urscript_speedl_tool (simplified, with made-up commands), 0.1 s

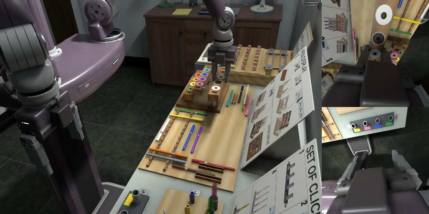R -234 365 401, 0 100 0, -35 0 -94, 94. L 191 489 892, -1 100 0, -93 0 37, 36. Base. Camera 1459, -4 56 83, 100 8 0

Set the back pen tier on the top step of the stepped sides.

right: speedl(in_tool([0.000, 0.000, 0.000, 0.00, 0.00, 0.00]), a=5)
right: rq_move(0)
left: speedl(in_tool([-0.204, 0.042, -0.010, 0.00, 0.00, 0.00]), a=5)
left: rq_move(184)
set_base([0.000, 0.000, 0.00])
